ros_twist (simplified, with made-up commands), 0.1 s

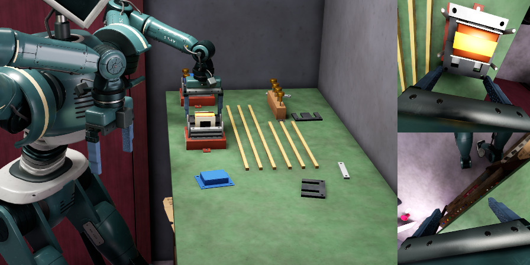R 291 -198 1051, 0 0 -100, 0 100 0, 110. L 156 530 873, 0 1 -100, -86 -51 0, 96. Base. Camera 986 -1203 1623, -40 83 -39, 90 44 0

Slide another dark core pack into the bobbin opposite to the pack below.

right_twist: {linear: {x: 0.000, y: 0.000, z: 0.000}, angular: {x: 0.00, y: 0.00, z: 0.00}}
right_gripper: {position: 0.110}
left_twist: {linear: {x: 0.011, y: -0.026, z: 0.003}, angular: {x: 0.00, y: 0.00, z: 0.00}}
left_gripper: {position: 0.083}
cmd_vel: {linear: {x: 0.000, y: 0.000}, angular: {z: 0.00}}
